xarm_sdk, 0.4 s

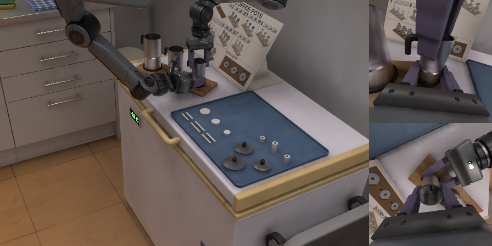R 375 -169 105, 0 0 -100, -57 82 0, 53. L 370 -168 42, 83 -51 -22, -52 -85 0, 51. Base. Camera -1231 -519 951, 80 20 -57, 26 -97 3
right.set_servo_cartesian([374.6, -168.9, 104.8, -180.0, 0.0, -145.4])
right.set_gripper_position(482)
left.set_servo_cartesian([370.1, -167.6, 42.0, 179.8, -77.1, -31.4])
left.set_gripper_position(458)
base.move(0.0, 0.0, 0.0)

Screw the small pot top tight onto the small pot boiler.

right.set_servo_cartesian([374.1, -169.8, 103.7, -180.0, -0.1, -156.9])
right.set_gripper_position(374)
left.set_servo_cartesian([369.9, -167.2, 42.7, 179.9, -77.1, -30.6])
left.set_gripper_position(331)
